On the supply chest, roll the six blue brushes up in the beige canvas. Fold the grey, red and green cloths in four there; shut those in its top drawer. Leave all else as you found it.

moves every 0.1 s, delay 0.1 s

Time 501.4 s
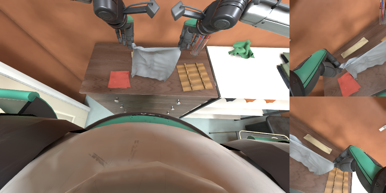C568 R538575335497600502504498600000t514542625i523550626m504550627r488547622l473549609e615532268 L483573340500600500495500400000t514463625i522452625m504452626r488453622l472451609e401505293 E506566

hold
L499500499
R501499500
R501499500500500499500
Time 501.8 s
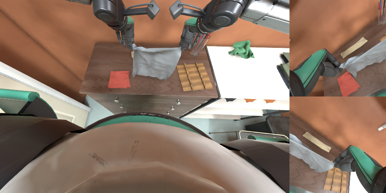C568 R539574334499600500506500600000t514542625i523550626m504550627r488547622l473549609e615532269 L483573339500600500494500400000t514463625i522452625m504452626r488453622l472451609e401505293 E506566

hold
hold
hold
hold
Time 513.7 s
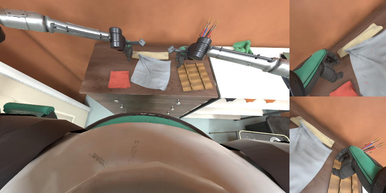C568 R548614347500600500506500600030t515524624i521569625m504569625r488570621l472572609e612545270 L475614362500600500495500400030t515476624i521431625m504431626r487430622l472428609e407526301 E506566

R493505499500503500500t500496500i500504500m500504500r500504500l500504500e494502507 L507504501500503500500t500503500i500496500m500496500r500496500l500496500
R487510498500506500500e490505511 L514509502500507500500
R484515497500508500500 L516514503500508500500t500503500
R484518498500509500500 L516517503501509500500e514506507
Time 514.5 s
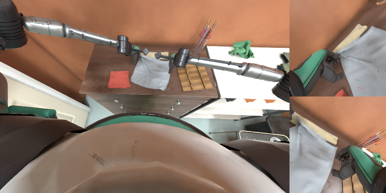C568 R539626345500600500525500597038t515520624i521573625m504573625r488574621l472576609e603552276 L484625363500600500475500403038t515479624i521427625m504427626r487426622l472424609e414531304 E506566

R498518500500503500500 L501519499500504500500
R499515500 L500515500
R500508500 L500508500
hold
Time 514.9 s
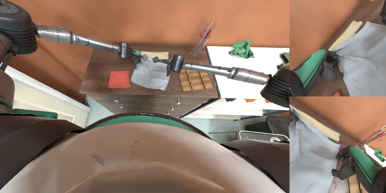C568 R538633345500600500529500596038t515520624i521573625m504573625r488574621l472576609e599556277 L485633363500600500469500405038t515480624i521427625m504427626r487426622l472424609e417536305 E506566

hold
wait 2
R501500500
hold
R501499500
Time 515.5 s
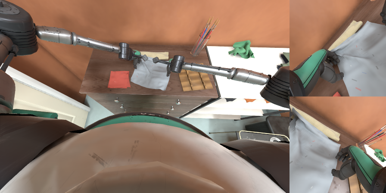C568 R538633345500600500529500596038t515520624i521573625m504573625r488574621l472576609e599557277 L485633363500600500470500405038t515480624i521427625m504427626r487426622l472424609e417536305 E506566

hold
hold
hold
R499503500500501499500 L500503500
R499506500 L499506500500499500500
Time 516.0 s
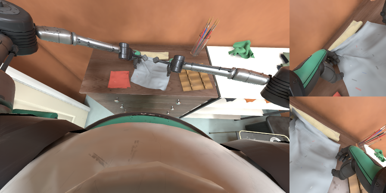C568 R539633346500600500530500596038t515520624i521573625m504573625r488574621l472576609e600557277 L485633364500600500470500405038t515480624i521427625m504427626r487426622l472424609e417536305 E506566

R498508500e496501503 L499507500
R498507500 L499506500
hold
hold
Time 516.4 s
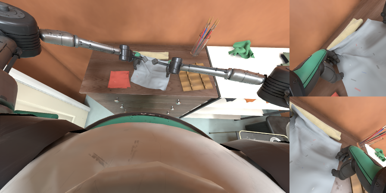C568 R538636345501600500530500595038t515520624i521573625m504573625r488574621l472576609e598557278 L484636363500600500471500404038t515480624i521427625m504427626r487426622l472424609e417538305 E506566

R500500500 L500500500
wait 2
R500501500 L500501500
R500502500 L500503500
R500503499 L500504499m500499500
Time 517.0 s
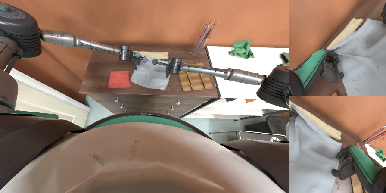C568 R538637346501600500530500595038t515520624i521573625m504573625r488574621l472576609e598558278 L484636364500600500470500404037t515480624i521427625m504427625r487426622l472424609e417538305 E506566

R500504499
R500504500 L499503499500500500500i501499500
R500504500 Li501499500
L500504500
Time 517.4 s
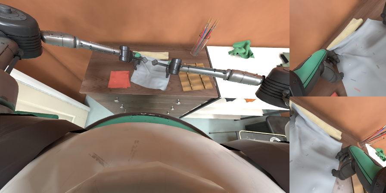C568 R538638346500600500530500595038t515520624i521573625m504573625r488574621l472576609e597558278 L484636364500600501470501404037t515479624i521427625m504427625r487426622l472424609e417539305 E506566

Lm500499500
Rm500500501
Li500499501m500498501
Rt500501501
Li500498501
Rt500503500i500499500m500497500r500498500l500498500 Lt501498500i500502500m500502500r500503500l500503500
R501505500499500500500t501506500i500496501m500495500r500495500l500496500 Lt500495500i500506500m500505500r500505500l500505500
R501504500498500501500m500495500l500496500 L499504499500500500500r500505500l500505500
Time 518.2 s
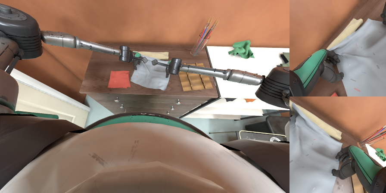C568 R538638346500600500530500595036t514521625i521573625m504572625r488573621l472575609e597558278 L485636364500600501470501404036t515479624i521428626m504427625r487428622l472426609e417539305 E506566

Rt501506500i500496500m500495500r500495500l500495500 Lt500496500i500506500m500505500r500505500l500505500
Rt500506500i500494500m500495500r500495500l500495500 L499504499t500496500i500506500m500505500r500505500l500505500
Rt500505500i500494500m500495500r500495500l500495500 Lt500496500i500506500m500505500r500505500l500505500
Rt500506500i500494500m500495500r500495500l500494500 Lt500495500i500507500m500505500r500505500l500505500
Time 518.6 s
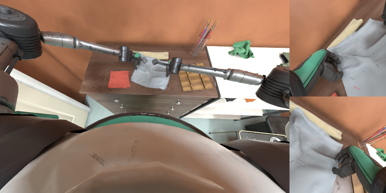C568 R538637346499600499530501595024t515527625i521568626m504565625r488566621l472568609e597558278 L484636364501600502470502404025t515475624i521435626m504434625r487434622l472433609e417539305 E506566

Rt500505500i500494500m500495500r500495500l500494500 Lt500495500i500507499m500505500r500505500l501505500
Rt500506500i500494500m500495500r500495500l500494500 Lt500495500i500507499m500505500r500505500l501506500
Rt500506500i500494500m500495500r500495500l500494500 Lt500495500i500506500m500505500r500505500l500505500
Rt500507499i500493499m500495500r500495500l500494500 Lt500494500i500505500m500505500r500505500l500505500
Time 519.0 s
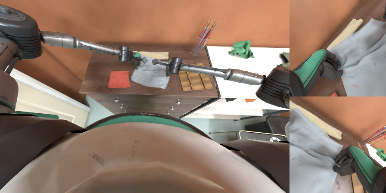C568 R538637346499600499530501595011t515533625i521561626m504559625r488559622l472561610e598558278 L484636364501600501470502404014t515471625i521443625m504441625r487441622l473440609e417539305 E506566

R501504500t500507499i500493499m500495500r500495500l501494500 L500503500t500494500i500506500m500505500r500505500l500505500
Rt500506500i500494500m500495500r500495500l501494500 Lt500493499i500506499m500505500r500506500l500505500
Rt500505500i500495500m500495500r500495500l500494500 Lt500493499i500506499m500504500r500506500l500505500
Rt500501499i500494499m500494499r500495500l500495499 L499504500t501492499i500505498m500504500r500506500l500506500
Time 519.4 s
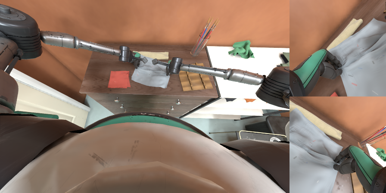C568 R538637346499600499530501595001t515538625i521554626m504554626r488553622l472553610e598558278 L485636364500600501470501404003t514466625i521449626m504447625r487448622l472446609e417539305 E506566

Ri500493498m500493499r500495500 Li500504499m500504500r500505500
Rt500507498i499497499m500498499r500496500 Lt501498499m500504500
Rt500513497i499496498m501499498 Lt501494499i499501500m500501500
Rt501517495i499494497m501498498 Lt501489497i499504499m500501499
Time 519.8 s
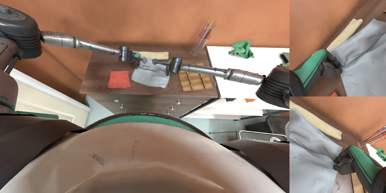C568 R538637346500600499530501595001t515536625i521552626m503551626r488548622l472549609e597558278 L484636364500600501470501404000t515465625i522451625m504451625r487453622l472451609e417539305 E506566

Lt501484496i499505498m500502499
Li499506498
hold
Li499507497
L499504501
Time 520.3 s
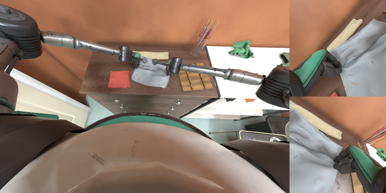C568 R538637346500600499530501595000t515538625i521554626m504552625r488547622l472549609e597558278 L485636364501600501470501405000t514463625i521450626m504450625r487453622l472451609e417539305 E506566

hold
hold
R501500500 L499499500
R501495499 L499495500
R501489499 L500490500
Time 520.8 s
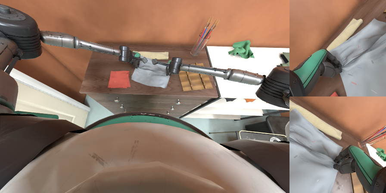C568 R538637346500600499530502595000t515538625i521554626m504552626r488547622l472549609e598558278 L484636364500600501470501404000t514463625i521449626m504450625r487453622l472451609e417539305 E506566

R500485499 L500486499
R500484499 L500485498499500500500
R500485498501500499500 L500487499
R500488499 L499489500499500501500
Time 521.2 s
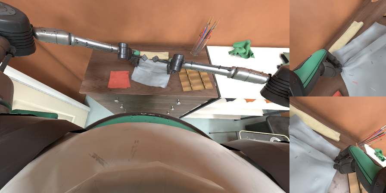C568 R538632345500600498530502595000t515538625i521554626m504552626r488547622l472549609e599556277 L484631363500600501470501404000t514463625i521449626m504450626r487453622l472451609e415536304 E506566

R500491500 L500491500
R500495500 L500494500
hold
hold
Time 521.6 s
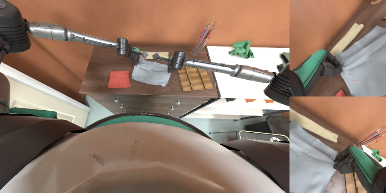C568 R538628345500600499530501595000t515539625i521554626m504552626r488547622l472549609e600555277 L484627363500600500470500404000t514463625i521449626m504450626r487453622l472451609e414533304 E506566

hold
R500499500
R500496500500499500500 L500498499500499500500
R500492500500498500500 L500493498500498500500
R501487500500497500500 L500487497500498500500e498491500
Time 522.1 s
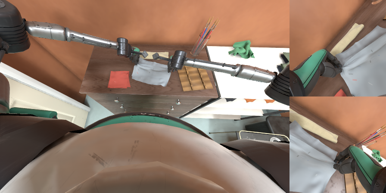C568 R538627345500600499529501596000t515539625i521554626m504552626r488547622l472549609e601554277 L484626363500600500471500404000t514463625i521449626m504450626r487453622l472451609e414533304 E506566

R502482501500497501500 L500482496500497500500e496488499
R502480502500497501500 L500480495500497500500e493489497
R502479502501497500500 L500480496500497500500e493490497
R501480502501496500500 L499481497500496500500e495490498
